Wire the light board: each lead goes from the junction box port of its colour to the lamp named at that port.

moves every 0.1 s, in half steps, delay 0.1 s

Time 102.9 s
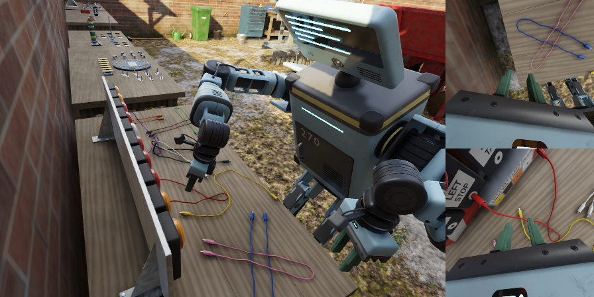C535 R488637388471596504514500599032e503570461 L578616319492600499495500600032e654572291

hold
hold
R500500500500500500468
hold
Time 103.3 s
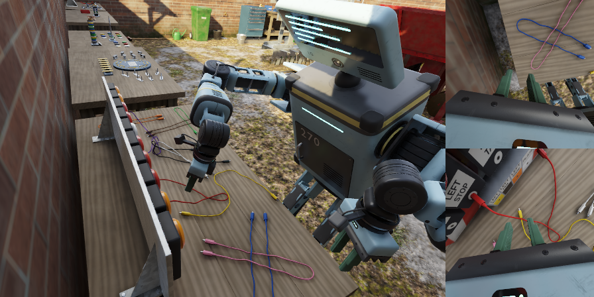C535 R488637388471596504513500599032e503570461 L578616319492600499495500600032e654572291

hold
hold
hold
hold
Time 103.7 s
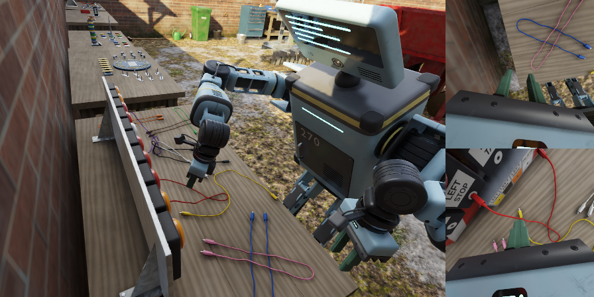C535 R488637388471596504513500599000e503570461 L578616319492600499495500600032e654572291

R497508501502500501500
R488530496502500505500
R479552493501500510500
R479568493501500512500
R483574493500498513500
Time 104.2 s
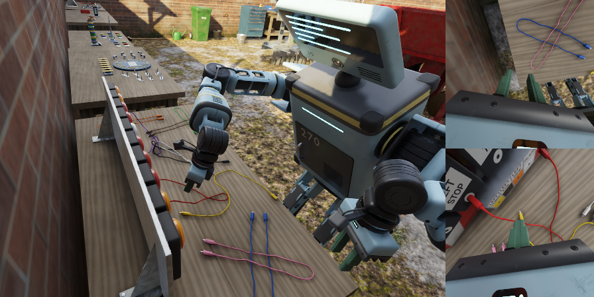C535 R486643388467594505514500599000e503573459 L578616319492600499495500600032e654572291

R488572496500498509500
R495562497
R496548498
R498534499
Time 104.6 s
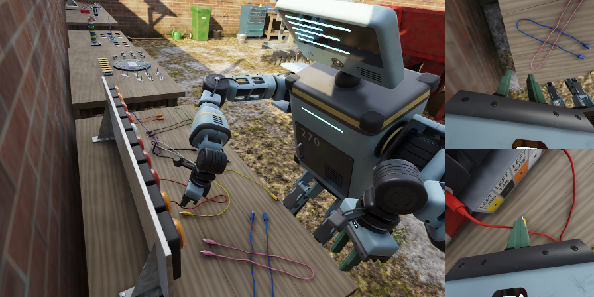C535 R483659387462592505513500599000e504582456 L578616319492600499495500600032e654572291

R500518500
hold
hold
hold
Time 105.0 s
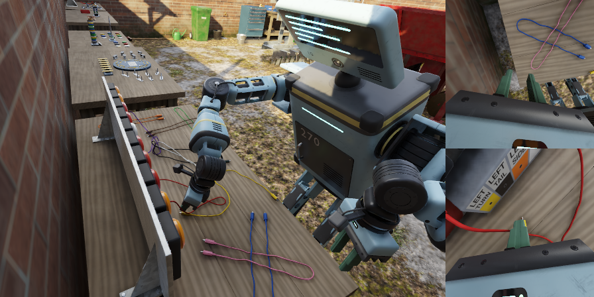C535 R483663387462592505513500599000e504585455 L578616319492600499495500600032e654572291

hold
R500500500500500500516
hold
hold
hold
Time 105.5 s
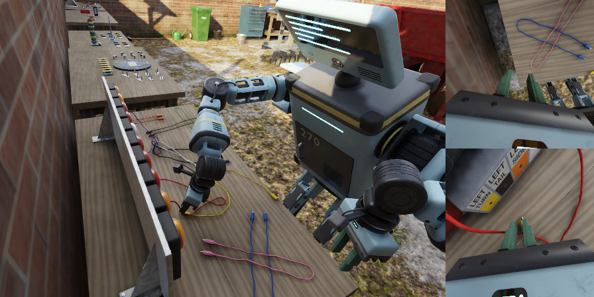C535 R483663387462592505513500599016e504585455 L578616319492600499495500600032e654572291

R499502502502500505500
R497510505503500520500
R496518507503500531500
R497524505503500524500
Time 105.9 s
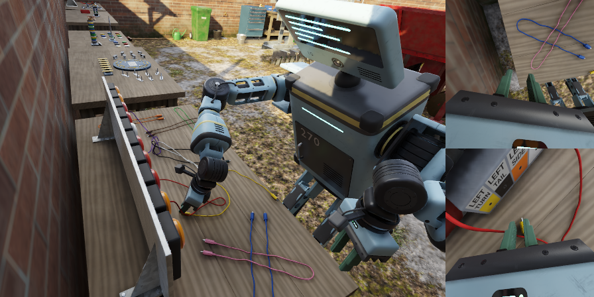C535 R483664387456589506513500599016e505585454 L578616319492600499495500600032e654572291

R499524502501500514500
R502518501
R504510500
R507504499
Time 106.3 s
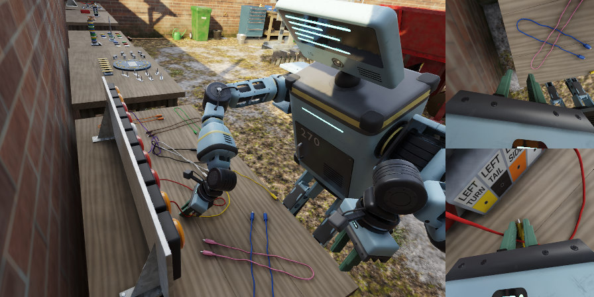C535 R483669388444583507513500599016e506587451 L578616319492600499495500600032e654572291

R512502499
R514500499
R513500498
R508504498
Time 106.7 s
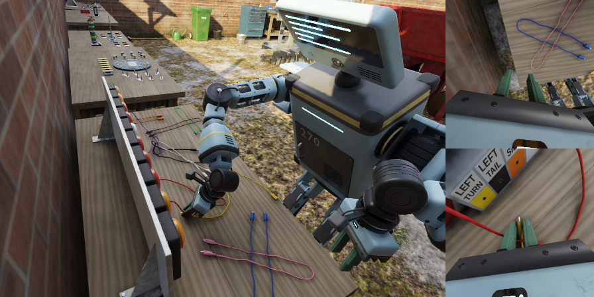C535 R485670388445583507513500599016e506588451 L578616319492600499495500600032e654572291

R504506500
hold
hold
hold
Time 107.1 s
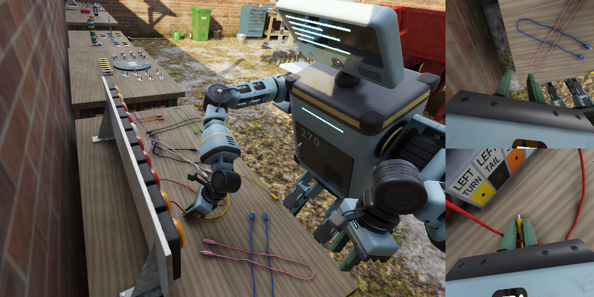C535 R486670388445583507513500599016e507588450 L578616319492600499495500600032e654572291

R500504500
R500506500
hold
hold
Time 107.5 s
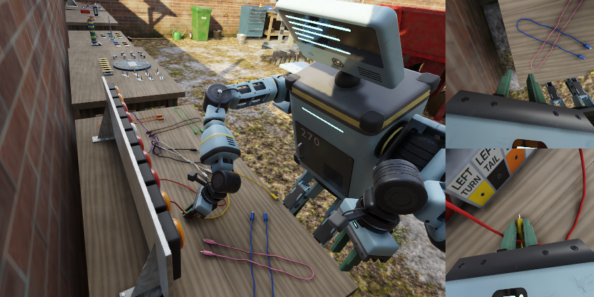C535 R486671388445583507513500599016e507588450 L578616319492600499495500600032e654572291

R500504500
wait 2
R500504500500500500484
R500502500
hold
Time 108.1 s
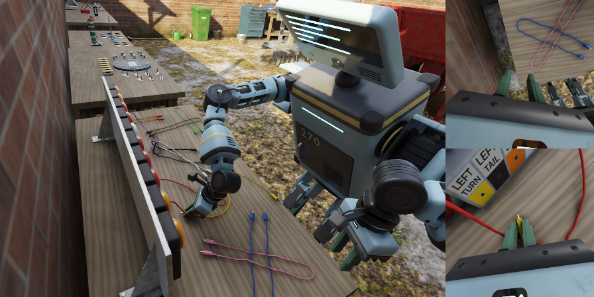C535 R486671388444583507513500599012e507588450 L578616319492600499495500600032e654572291

hold
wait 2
R495484497501488498500
R489468494500474496500
R482468490500460496500e485462533
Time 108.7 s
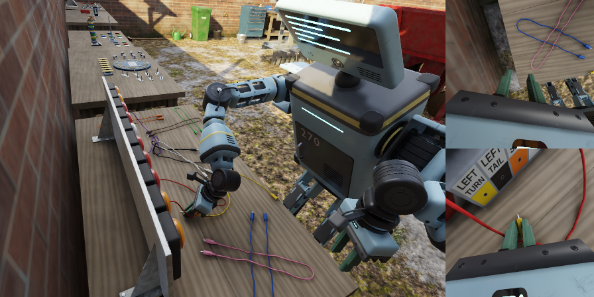C535 R485668387445583504506499600012e506587451 L578616319492600499495500600032e654572291

R481482490500450496500
R478490486500446500500
R477494483498448504500
R475498479498460504500
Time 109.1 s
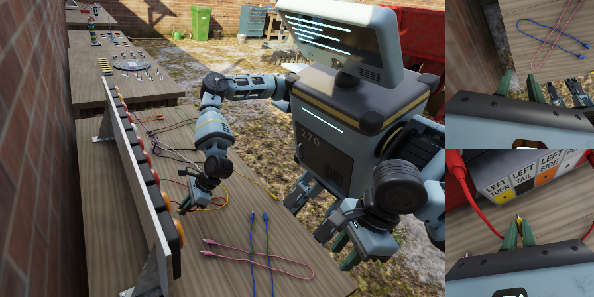C535 R481664385448584483469500595012e503581459 L578616319492600499495500600032e654572291

R473498479499474502500
R481500485
R494500494500498500500
hold
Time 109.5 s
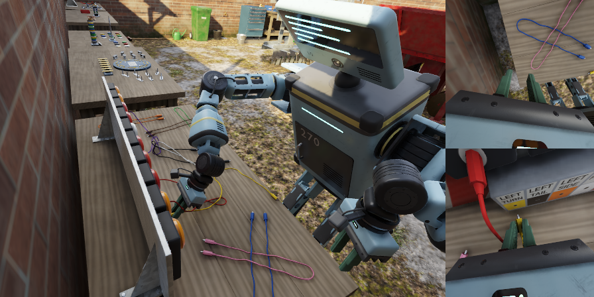C535 R477664381451583474453500588012e502581462 L578616319492600499495500600032e654572291

hold
hold
R493502496
R486502492
R485502490
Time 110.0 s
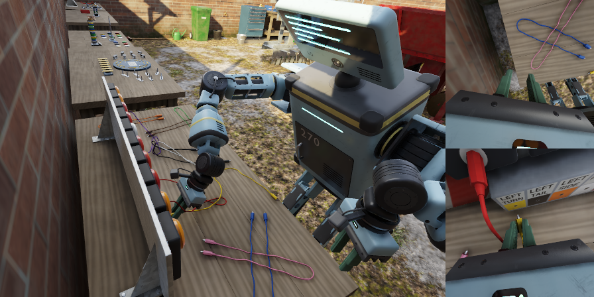C535 R476664381451583474453500589012e502581461 L578616319492600499495500600032e654572291

R487500491
R489500492
R488500493
R488500493
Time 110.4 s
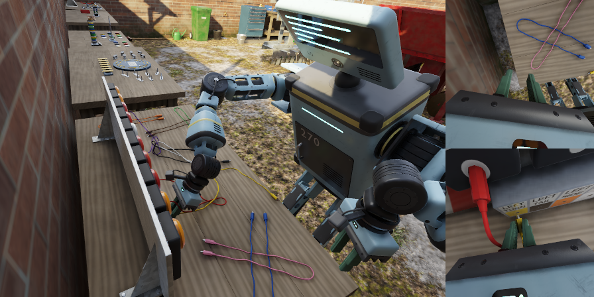C535 R473664379450583474453500589012e503582460 L578616319492600499495500600032e654572291

R488500493
hold
hold
R495498497
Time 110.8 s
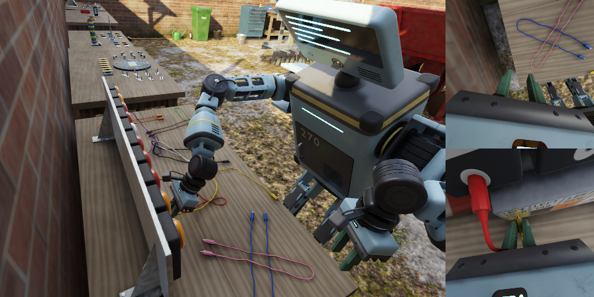C535 R471665378451583475454500589012e503582459 L578616319492600499495500600032e654572291

hold
R493498496
R486498492
R481500490
R482500490
R489500494
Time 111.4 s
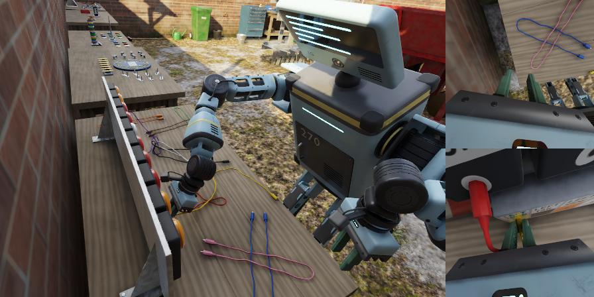C535 R470665378451584475454500589012e503583458 L578616319492600499495501600032e654572291

R500500500
R509500505
R512500507
hold
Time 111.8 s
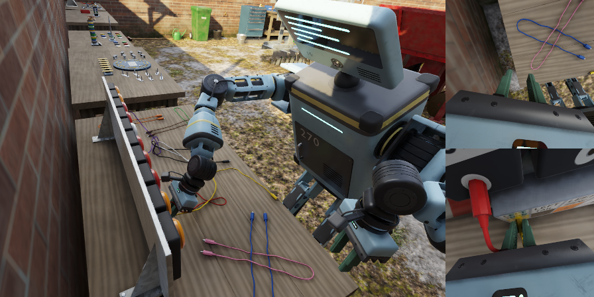C535 R470665378450583474453500588012e503582459 L577617319492600499495500600032e654572291

hold
R493500496
R479500489
R477500488
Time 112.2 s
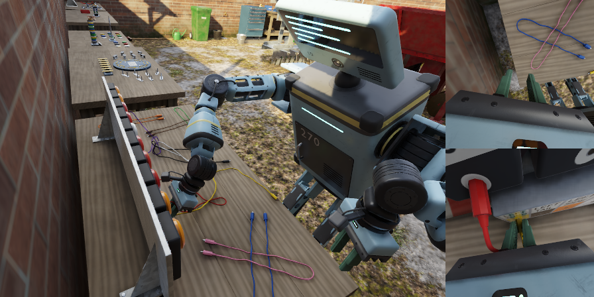C535 R470665378451583474453500588012e503583459 L578616319492600499495501600032e654572291

R480500491
R490502497
R503502504
R505500503
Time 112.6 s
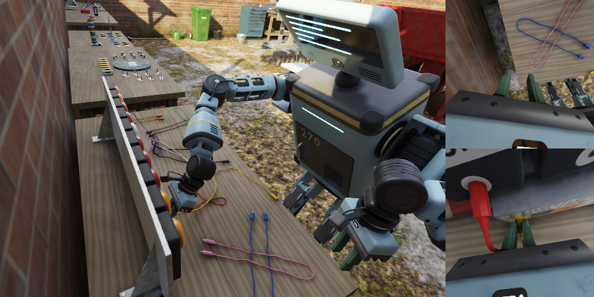C535 R470665378451583474453500588012e503583458 L578616319492600499495500600032e654572291

hold
R504500502
hold
R504500502500500500510
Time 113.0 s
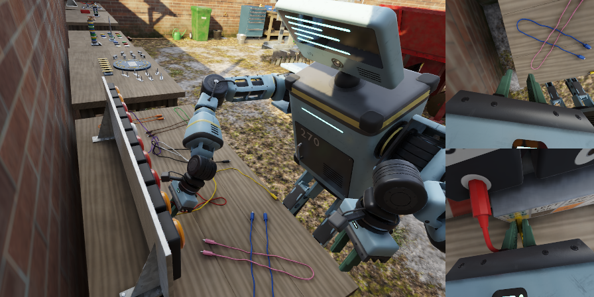C535 R470665378450583474453500588012e503583459 L578616319492600499495500600032e654572291

R504500502500500500507
hold
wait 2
R502500501
R505500503
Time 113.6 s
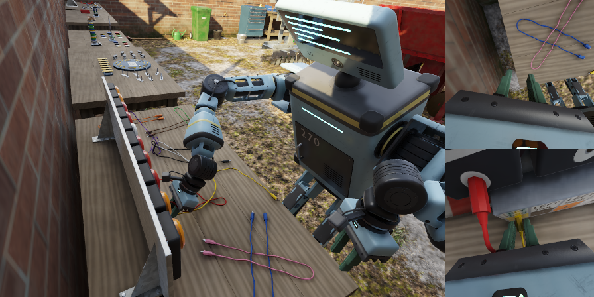C535 R471665378450583474453500588019e503583459 L578616319492600499495500600032e654572291

hold
hold
hold
R500500500500500500481
hold
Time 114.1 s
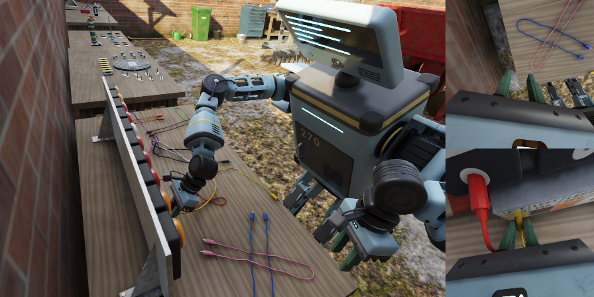C535 R471665378450583474453500588019e503582459 L578616319492600499495500600032e654572291

hold
hold
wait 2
R493500496
R486500492
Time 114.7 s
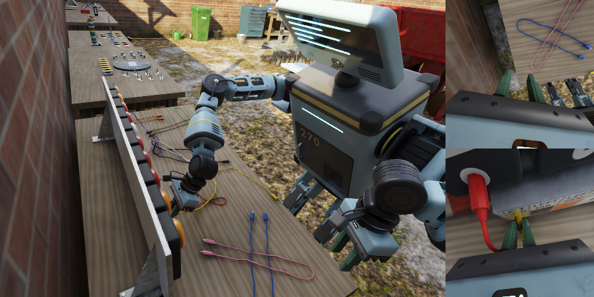C535 R471665378451583474453500588012e503582460 L578616319492600499495500600032e654572291

R481500490
R474500488
Re503498490
R474502488
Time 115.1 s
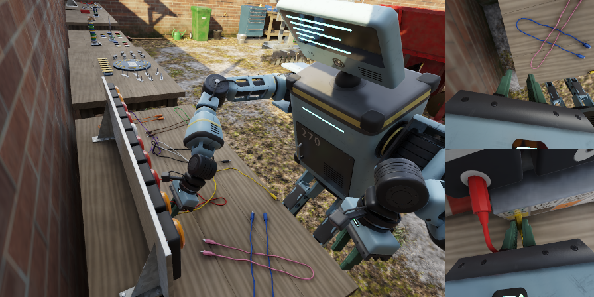C535 R471665378452584475453500588012e503583459 L578616320491600499495501600032e654572291

hold
hold
R488502496
R499502502
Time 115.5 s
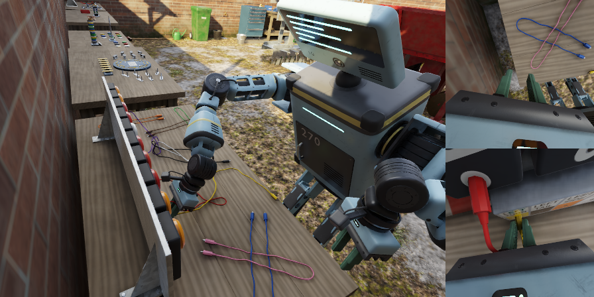C535 R471665378452584475453500588012e503582458 L578616319491600499495501600032e654572291

R504500502
hold
R502500501
hold
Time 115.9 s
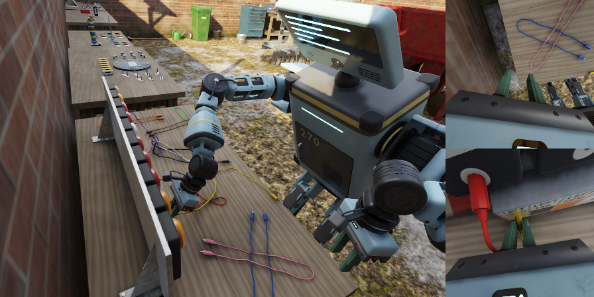C535 R471665378451583474453500588012e503582459 L578616319492600499495500600032e654572291

R502500501500500500520
hold
hold
hold
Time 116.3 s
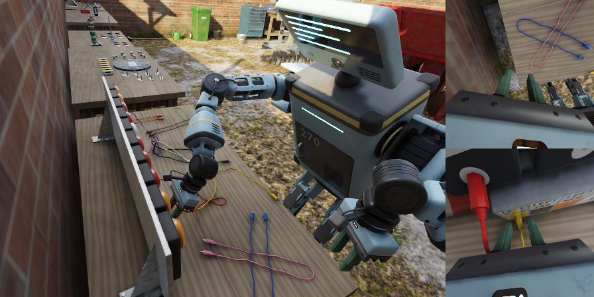C535 R472665378451583474453500588032e503582459 L578616319492600499495500600032e654572291

R504496502
R515472510
R529444522503498499500
R540420535504496497500
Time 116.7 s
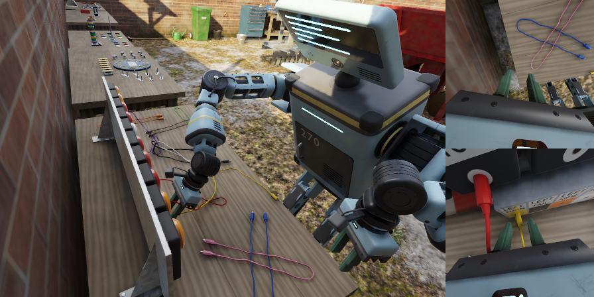C535 R474661380451583474453500588032e503580461 L578616319492600499495500600032e654572291

R547410548507494495500
R546410561511492492500
R542416573512490491500e504428573
R538424584514488487500
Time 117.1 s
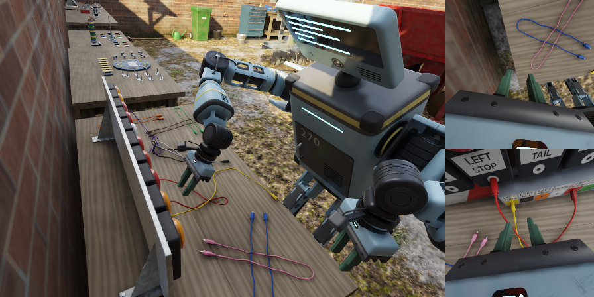C535 R484641391456586476448497586032e501566473 L578616319492600499495500600032e654572291

R535432592518484484500
R533444600519482481500
R527450606518482480500
R525460609518480480500
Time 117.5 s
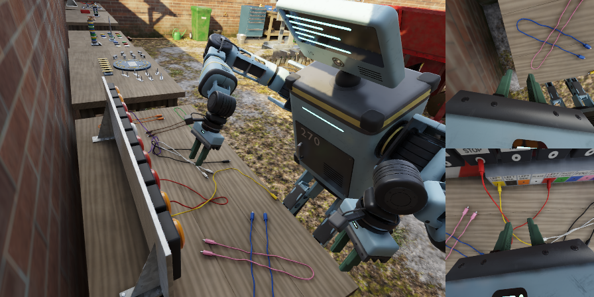C535 R492627412469593482438494578032e504554492 L578616319492600499495500600032e654572291

R523468613516480479500
R521474616516480479500
R522480619515482481500e539516601
R524488615511484483500e541536597
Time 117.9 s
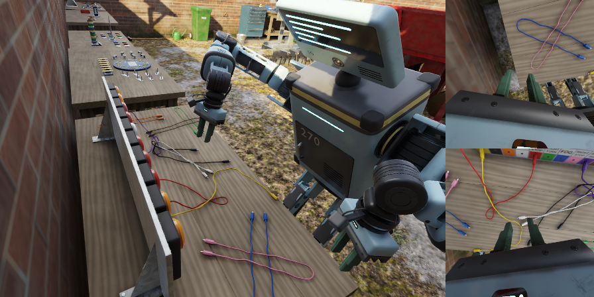C535 R497620437484598488426496567032e510555516 L578616319492600499495500600032e654572291

R525492609509486484500e543550594
R522496594506492489500
R519498574505496496500
R512500541504498497500
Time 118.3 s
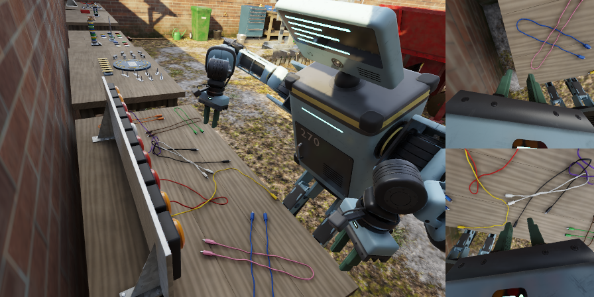C535 R502618458494599492420500561032e519564536 L578616319492600499495500600032e654572291

hold
hold
hold
hold
